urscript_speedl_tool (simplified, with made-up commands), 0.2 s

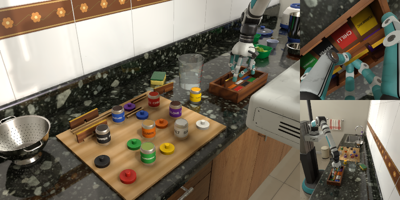R 391 536 1140, -12 99 -10, -71 -1 70, 4, tips 0 -9 146, 90 -29 145, 6 8 145, -6 8 146, -89 -29 145. Base. Camera 1463, -2 50 86, 100 3 0

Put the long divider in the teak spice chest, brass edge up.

speedl(in_tool([-0.004, 0.001, 0.019, -0.01, -0.04, 0.00]), a=5)
rq_move(234)
set_thumb([0.000, 0.000, 0.000])
set_index([0.000, 0.000, 0.000])
set_middle([0.000, 0.000, 0.000])
set_ring([0.000, 0.000, 0.000])
set_little([0.000, 0.000, 0.000])
set_base([0.000, 0.000, 0.00])
